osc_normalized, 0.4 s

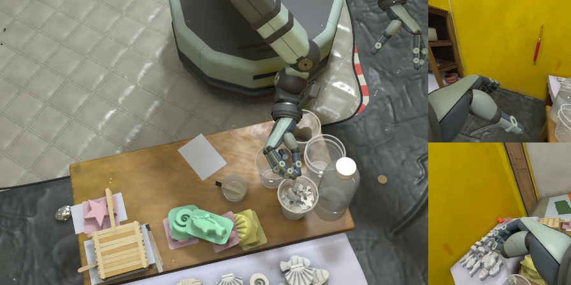R 700 -98 528, 93 27 -26, 29 -95 6, 0, tips 12 34 104, 19 44 105, 4 43 105, -9 36 47. L 474 201 518, 64 -46 -62, -64 -76 -10, 81, tips 13 10 103, 18 -89 104, 3 -89 105, -11 -90 102. Camera 1129 -319 1617, -44 6 -90, 21 98 -3

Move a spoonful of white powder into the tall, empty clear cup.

[-0.012, 0.049, -0.003, -0.098, -0.031, -0.016, 1.00, 0.000, 0.000, 0.000, 0.000, 0.000, 0.000, 0.000, 0.000, 0.000, 0.000, 0.000, 0.000, 0.000, 0.000, 0.000, 0.000, 0.000, 0.000, -1.00, 0.000, 0.000, 0.000, 0.000, 0.000, 0.000, 0.000, 0.000, 0.000, 0.000, 0.000, 0.000]
